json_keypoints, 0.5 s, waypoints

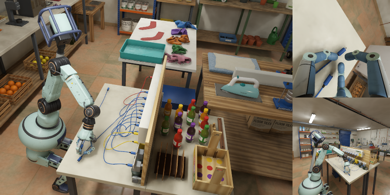R 352 -346 36, -11 -55 -83, -93 -24 28, 20, tips 0 -18 133, 15 9 133, -16 9 132. Base. Camera 792 -1214 1165, -9 79 -60, 98 17 8
{"arm": {"points": [365.1, -280.6, 135.2, 370.5, -341.5, 30.0, 333.2, -351.1, 41.3], "thumb": [0.0, -17.7, 132.6], "index": [15.4, 9.3, 132.6], "middle": [-16.1, 8.9, 132.1]}, "base": [0.0, 0.0, 0.000]}

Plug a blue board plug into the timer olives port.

{"arm": {"points": [363.4, -290.6, 105.0, 368.2, -351.6, -0.2, 330.6, -360.9, 11.2], "thumb": [0.0, -18.2, 133.3], "index": [16.1, 9.1, 132.5], "middle": [-16.5, 9.3, 132.1]}, "base": [0.2, 0.0, 0.000]}
